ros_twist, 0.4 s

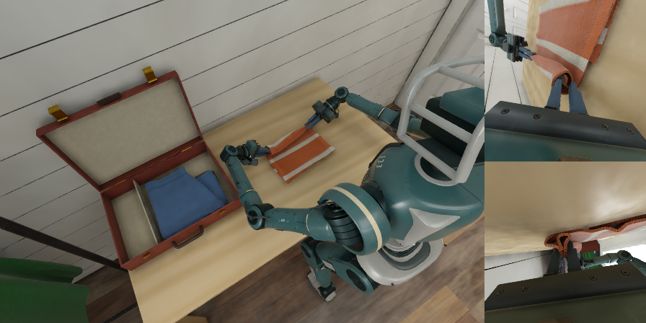R 563 -98 29, 1 86 -50, -100 1 0, 9. L 539 170 40, 0 -83 -56, -8 56 -83, 15. Base. Camera -37 514 1006, 51 -20 -84, -49 -87 -9

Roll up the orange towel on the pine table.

right_twist: {linear: {x: 0.000, y: -0.035, z: 0.004}, angular: {x: 0.00, y: 0.00, z: 0.00}}
right_gripper: {position: 0.006}
left_twist: {linear: {x: 0.001, y: 0.005, z: -0.001}, angular: {x: 0.00, y: 0.00, z: 0.00}}
left_gripper: {position: 0.015}
cmd_vel: {linear: {x: 0.000, y: 0.000}, angular: {z: 0.000}}
